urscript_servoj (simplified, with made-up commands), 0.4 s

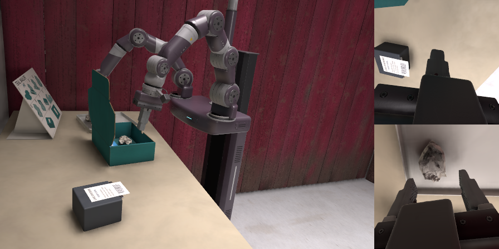R joints 17 36 22 88 0 33 56, 470 -317 66, 1 0 -100, -96 -28 -1, 72. L joints 9 13 15 106 5 34 -104, 465 245 210, 21 -1 -98, -98 1 -21, 0. Torso joints 672. Base. Camera 859 1165 551, -51 -80 -30, -86 50 11
right: servoj([0.3053, 0.6342, 0.3884, 1.5324, 0.0071, 0.5796, 0.9769])
right: rq_move(60)
left: servoj([0.1647, 0.2336, 0.2616, 1.8477, 0.0826, 0.5904, -1.8132])
left: rq_move(255)
set_torso([0.672])
set_base([0.000, 0.000, 0.0000])

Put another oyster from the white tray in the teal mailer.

right: servoj([0.3191, 0.7049, 0.3918, 1.4789, 0.0030, 0.5579, 1.0618])
left: servoj([0.1641, 0.2355, 0.2612, 1.8458, 0.0816, 0.5914, -1.8119])
set_base([0.000, 0.000, 0.0001])
